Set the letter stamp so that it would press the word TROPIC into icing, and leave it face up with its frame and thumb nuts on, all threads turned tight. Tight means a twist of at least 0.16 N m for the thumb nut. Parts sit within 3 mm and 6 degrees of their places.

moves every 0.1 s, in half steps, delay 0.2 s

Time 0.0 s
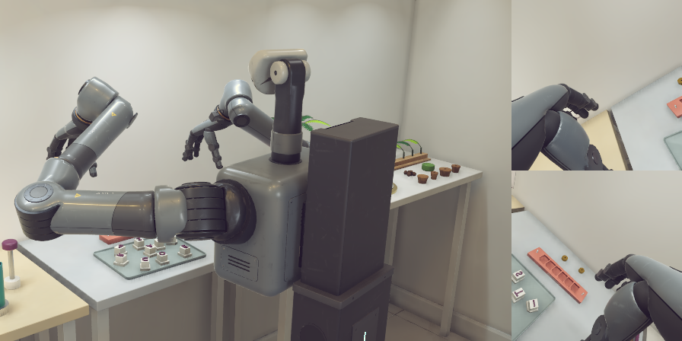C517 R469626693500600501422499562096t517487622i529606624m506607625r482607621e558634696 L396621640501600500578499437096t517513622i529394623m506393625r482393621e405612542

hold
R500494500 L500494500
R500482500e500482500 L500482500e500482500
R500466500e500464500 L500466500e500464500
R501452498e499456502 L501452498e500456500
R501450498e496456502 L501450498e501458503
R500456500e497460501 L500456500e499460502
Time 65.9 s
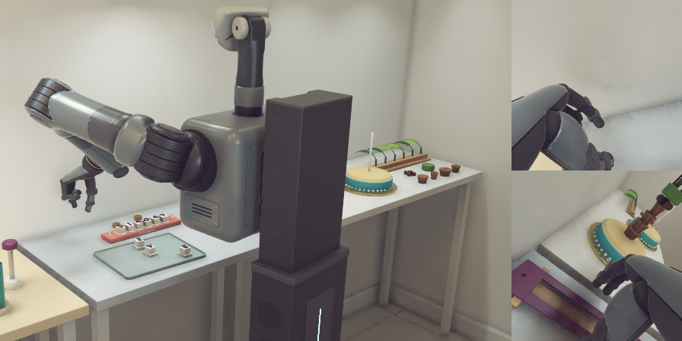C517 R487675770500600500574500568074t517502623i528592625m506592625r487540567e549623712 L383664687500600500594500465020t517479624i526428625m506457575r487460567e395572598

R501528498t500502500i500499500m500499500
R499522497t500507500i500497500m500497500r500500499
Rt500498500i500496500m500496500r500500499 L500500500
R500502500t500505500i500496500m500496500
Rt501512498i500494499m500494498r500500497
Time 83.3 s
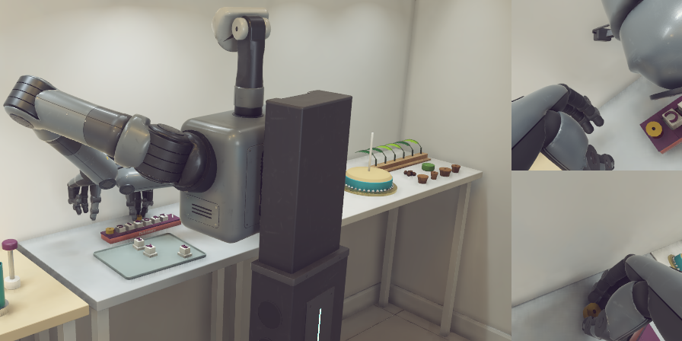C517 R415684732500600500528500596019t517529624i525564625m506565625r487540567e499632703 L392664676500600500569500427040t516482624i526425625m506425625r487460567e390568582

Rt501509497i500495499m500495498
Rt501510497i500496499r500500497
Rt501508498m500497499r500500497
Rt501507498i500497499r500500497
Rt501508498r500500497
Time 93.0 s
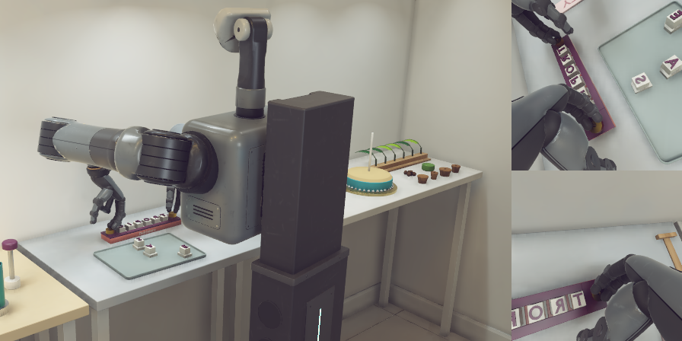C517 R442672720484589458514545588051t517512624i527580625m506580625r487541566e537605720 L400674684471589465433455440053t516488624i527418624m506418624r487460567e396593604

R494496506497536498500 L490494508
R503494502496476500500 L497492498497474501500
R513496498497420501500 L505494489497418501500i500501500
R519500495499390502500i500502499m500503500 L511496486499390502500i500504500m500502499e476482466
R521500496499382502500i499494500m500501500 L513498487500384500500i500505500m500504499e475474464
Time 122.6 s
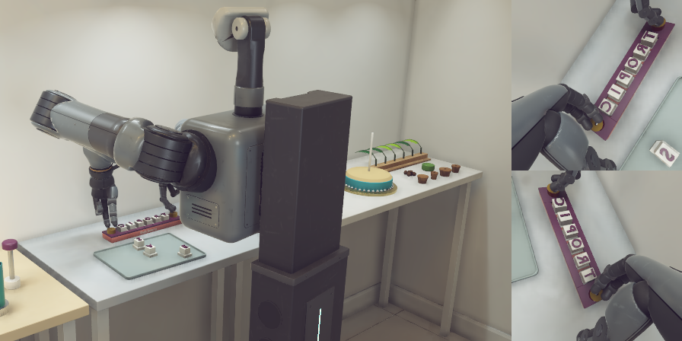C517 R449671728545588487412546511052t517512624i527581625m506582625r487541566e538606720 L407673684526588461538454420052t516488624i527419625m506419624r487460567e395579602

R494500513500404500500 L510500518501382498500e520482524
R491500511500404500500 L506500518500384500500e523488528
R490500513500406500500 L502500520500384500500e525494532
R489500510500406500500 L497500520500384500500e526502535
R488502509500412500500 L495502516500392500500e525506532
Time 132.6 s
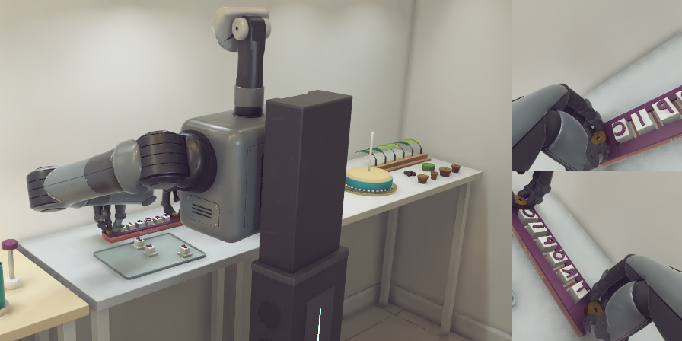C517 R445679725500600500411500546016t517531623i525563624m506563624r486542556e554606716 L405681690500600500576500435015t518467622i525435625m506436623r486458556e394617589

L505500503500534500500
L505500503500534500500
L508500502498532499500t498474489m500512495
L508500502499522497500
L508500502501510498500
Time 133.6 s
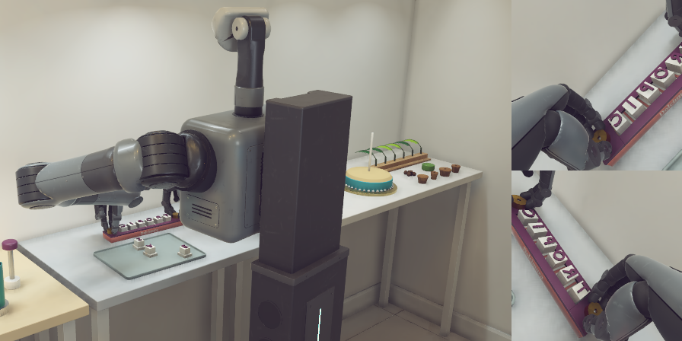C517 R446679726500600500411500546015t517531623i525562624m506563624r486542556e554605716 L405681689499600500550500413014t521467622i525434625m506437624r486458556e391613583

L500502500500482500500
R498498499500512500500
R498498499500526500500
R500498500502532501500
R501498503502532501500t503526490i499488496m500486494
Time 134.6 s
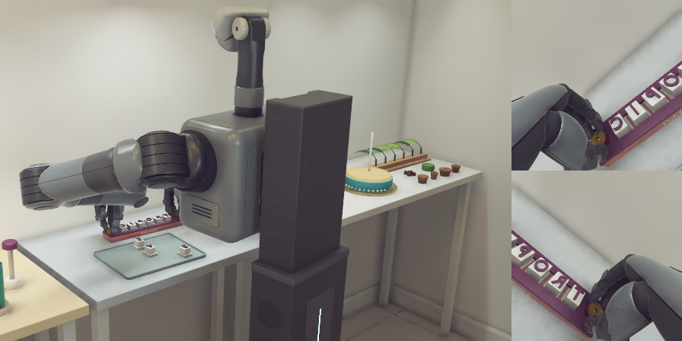C517 R445679726499600500434500575015t515531623i525563624m506563624r486542556e552612715 L406681690500600500562501421015t515467622i525435625m506435624r486458556e392615585

R502500501500508500500
hold
L497502498
Rt508530488
R502500501500512500500
R502500501500522500500
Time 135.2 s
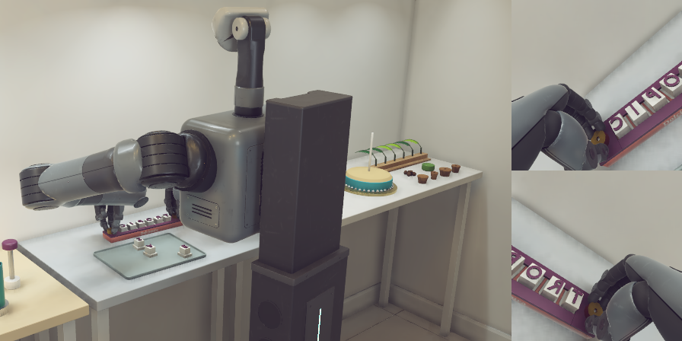C517 R446679726500600500443500582015t514531623i525563624m506563625r486542556e550615715 L406681690500600500562500421015t516467622i525435625m506436624r486458556e392615585

R502500501499528497500
R500500500499528497500e478514501
R500500500500528500500t509530487
R500500500500526500500
R500500500500518500500
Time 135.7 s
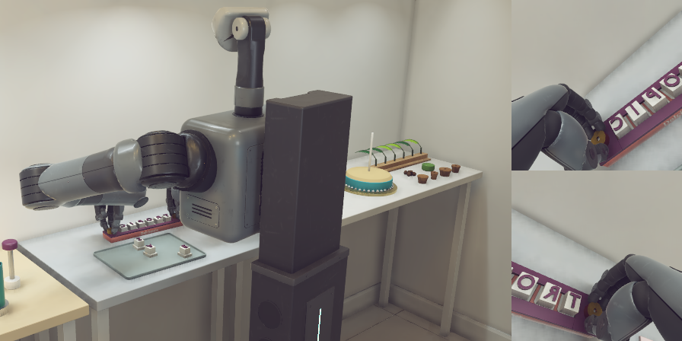C517 R446679726500600500459500591015t515531623i525563624m506563624r486542556e546619714 L406681690500600500562500421015t516467622i525435625m506436624r486458556e392615585

hold
Lt504474489
hold
R500500500501498498500t507524491i499489496m500488495 Lt503480493i499513496m500511496
R500500500501486498500t502508498i500496499m500496499 L497500498t500493498i500505499m500504499
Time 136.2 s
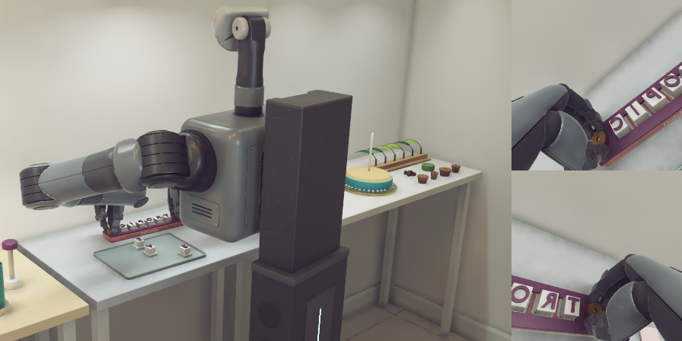C517 R446679726499600500471500596015t515531623i525562624m506563624r486542556e543621714 L406681690500600500562500421015t516467622i525435625m506436624r486458556e392615585

R497500501500474500500t500499500i500501500m500501500 L498498499t499500500i500499500m500499500
R498498499498472499500t500499500i500501500 L498498499t499501500i500499500
R497498498498476499500t500499500i500502500m500502500 Lt499501500i500498500m500498500
R498498499499486502500t500499500i500502500m500502500 L498498499t500502500i500498500m500498500
Rt500494500i501506500m500506500r500499502 L498496499t500507500i501495500m500494500r500501502
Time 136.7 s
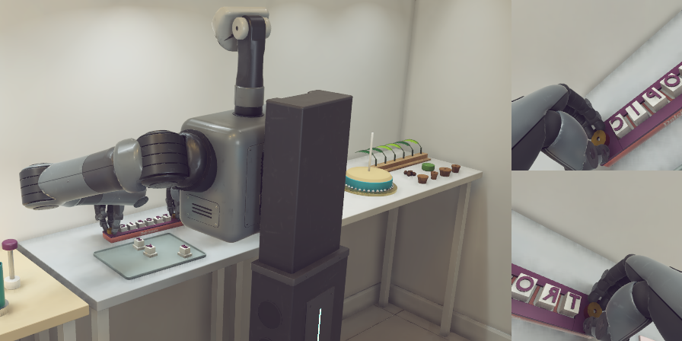C517 R445679726501600500456500590019t515529623i525564624m506564625r486542556e546618715 L406680690500600500562500421019t516469623i525433625m506434624r486458556e392614585

Rt501488499i501511500m500512499r500499505 Lt500513500i501491499m500490500r500501505
R500496500t501490500m500510500r500499505 L500496500t501511501i501493500m500493500r500501505
R500494500t501494500m500506500r500499506 L500492500r500501506
R500486500m500501500r500499505 L500486500r500501505
R504468500t501500500r500499504 L501466498r500501504
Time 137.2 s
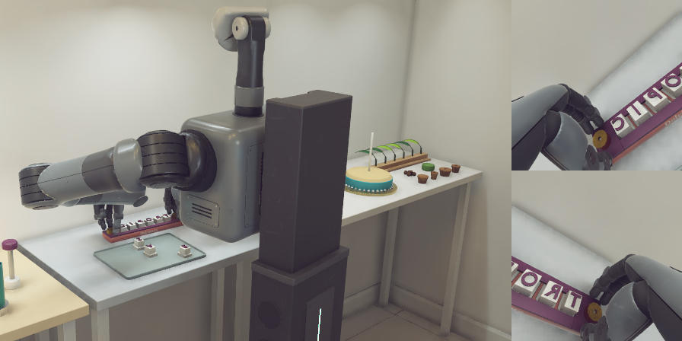C517 R445678725500600500451500587039t516519623i526574624m506575624r487541561e547617715 L405680689500600500562500421038t516480623i526425625m506425624r487459560e392614584

R512450503 L499446490r500500503
R533438504r500500501e532444505 L494434471
R554436507r500500501 L492430448r500500501
R567440509 L488434432e479458435
R572444509 L487442426e483458428
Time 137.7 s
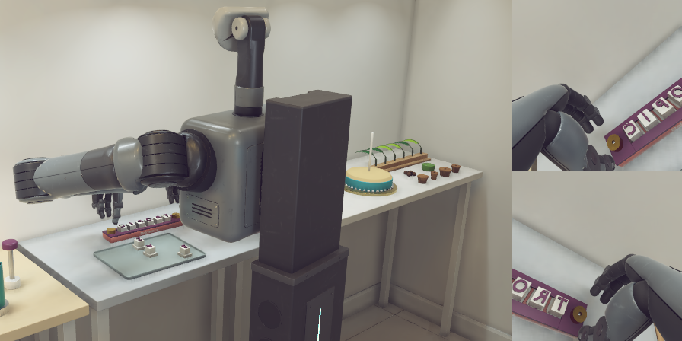C517 R449668726500600500451500587042t517517623i526576624m506576624r487540566e552610716 L405669687500600500562501421042t517482624i526424625m506425624r487460566e389609581

R563454508 L489454434e489464434
R549466509 L490466447
R525482506 L493480472
R508494502
L499502502
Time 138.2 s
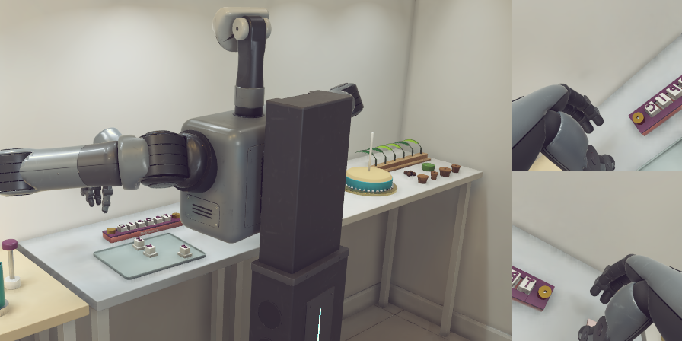C517 R465655728500600500450500587042t517517623i526576624m506576624r487540567e566583710 L402655669500600501562501421042t517482624i526424625m506425624r487460567e385600564

hold
hold
hold
hold
hold
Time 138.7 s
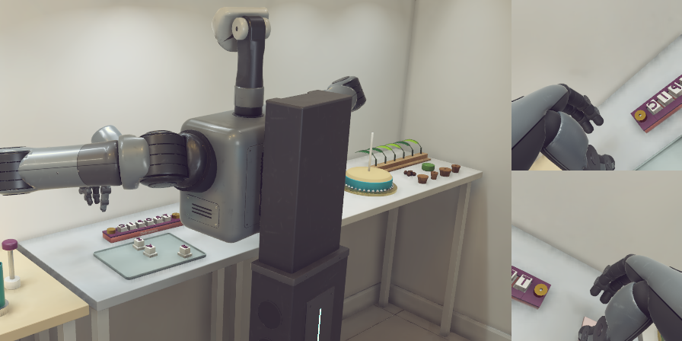C517 R466654729500600500450500587042t517517623i526576624m506576624r487540567e567580709 L401654669500600500562500421042t517482624i526424625m506425624r487460567e385599563

L500500500
hold
hold
hold
hold
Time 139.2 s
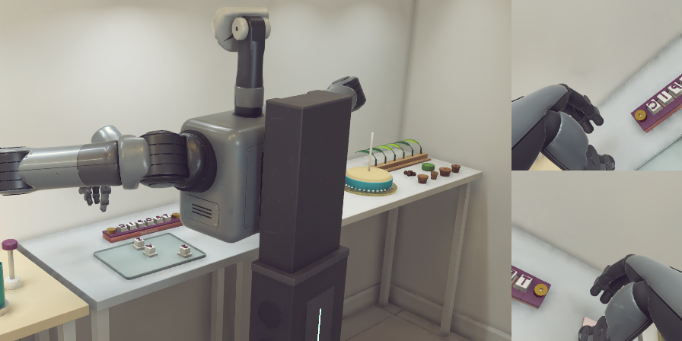C517 R466654729500600500450500587042t517517623i526576624m506576624r487540567e567580709 L401654669500600500562500421042t517482624i526424625m506425624r487460567e385599563

hold
hold
hold
hold
hold
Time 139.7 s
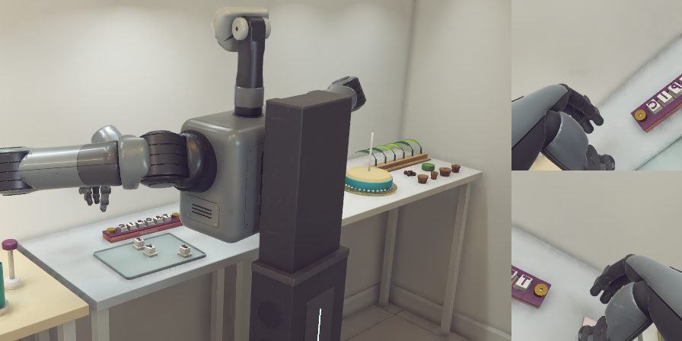C517 R466654728500600500450500587042t517517623i526576624m506576624r487540567e567580709 L401654668500600500562500421042t517482624i526424625m506425624r487460567e385599563

done
